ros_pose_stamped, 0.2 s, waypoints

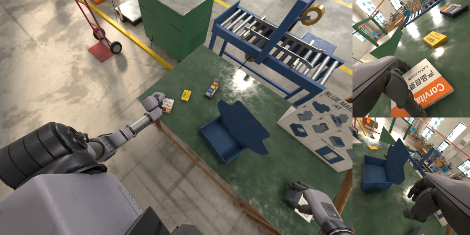R 470 -330 1094, 7 5 -100, 82 57 8, 28, tips 15 25 125, 22 69 125, 5 68 125, -13 69 121, -33 69 109. L 424 434 832, 2 1 -100, -87 -50 -2, 96, tips 15 14 122, 26 -107 124, 5 -106 124, -16 -106 121, -39 -99 105. Base. Camera 198 41 1696, 25 27 -93, 73 -68 0
right_pose: {position: {x: 0.4696, y: -0.3300, z: 1.0940}, orientation: {x: 0.461, y: 0.886, z: 0.038, w: 0.019}}
right_gripper: {position: 0.0282}
right_thumb: {thumb_x: 0.0151, thumb_y: 0.0253, thumb_z: 0.1247}
right_index: {index_x: 0.0224, index_y: 0.0689, index_z: 0.1251}
right_middle: {middle_x: 0.0050, middle_y: 0.0681, middle_z: 0.1255}
right_ring: {ring_x: -0.0127, ring_y: 0.0685, ring_z: 0.1212}
right_little: {little_x: -0.0328, little_y: 0.0695, little_z: 0.1093}
left_pose: {position: {x: 0.4237, y: 0.4341, z: 0.8323}, orientation: {x: -0.866, y: 0.500, z: -0.005, w: 0.007}}
left_gripper: {position: 0.0960}
left_thumb: {thumb_x: 0.0150, thumb_y: 0.0143, thumb_z: 0.1219}
left_index: {index_x: 0.0261, index_y: -0.1071, index_z: 0.1236}
left_middle: {middle_x: 0.0050, middle_y: -0.1064, middle_z: 0.1242}
left_ring: {ring_x: -0.0161, ring_y: -0.1060, ring_z: 0.1214}
left_little: {little_x: -0.0390, little_y: -0.0987, little_z: 0.1050}
base: {forward: 0.0000, left: 0.0000, turn_left: 0.000}

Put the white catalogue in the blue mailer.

right_pose: {position: {x: 0.4694, y: -0.3300, z: 1.0937}, orientation: {x: 0.461, y: 0.886, z: 0.038, w: 0.019}}
right_gripper: {position: 0.0283}
right_thumb: {thumb_x: 0.0152, thumb_y: 0.0254, thumb_z: 0.1248}
right_index: {index_x: 0.0224, index_y: 0.0693, index_z: 0.1250}
right_ring: {ring_x: -0.0127, ring_y: 0.0678, ring_z: 0.1212}
right_little: {little_x: -0.0327, little_y: 0.0696, little_z: 0.1093}
left_thumb: {thumb_x: 0.0149, thumb_y: 0.0138, thumb_z: 0.1222}
left_index: {index_x: 0.0257, index_y: -0.1051, index_z: 0.1244}
left_middle: {middle_x: 0.0050, middle_y: -0.1036, middle_z: 0.1252}
left_ring: {ring_x: -0.0163, ring_y: -0.1037, ring_z: 0.1218}
left_little: {little_x: -0.0392, little_y: -0.0975, little_z: 0.1056}
base: {forward: 0.0001, left: 0.0000, turn_left: 0.000}
